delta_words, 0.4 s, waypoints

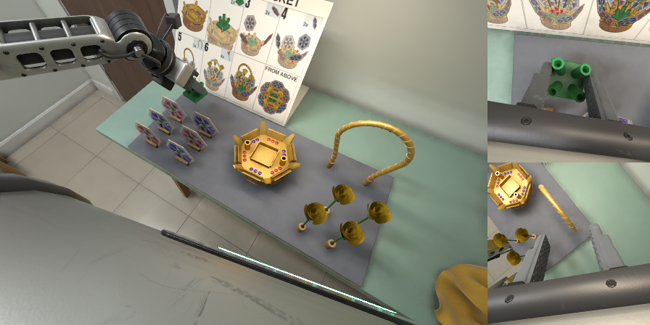R 332 189 186, -28 85 45, 85 0 52, 50. L -131 401 463, 32 86 40, 78 0 -63, 41. Base. Head 19 60. Camera 504, 0 87 50, 100 0 0

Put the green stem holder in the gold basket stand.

R right 0 L right 57 up 40 near 56 cw 26 close 10 B500500500 E500499
